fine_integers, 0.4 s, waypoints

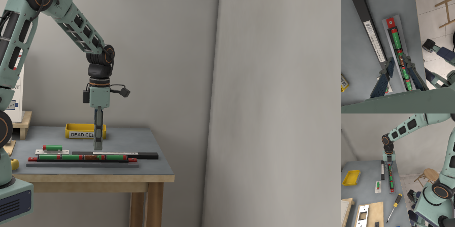R 461 -4 74, 1 0 -100, -73 -69 -1, 28. Base. Camera -875 -1145 566, 82 53 -22, 56 -83 6
46119,-396,7360,-28808,12404,-136,2842,0,0,0

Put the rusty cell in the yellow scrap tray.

44954,-457,6360,-28832,12417,16,2842,0,2,0
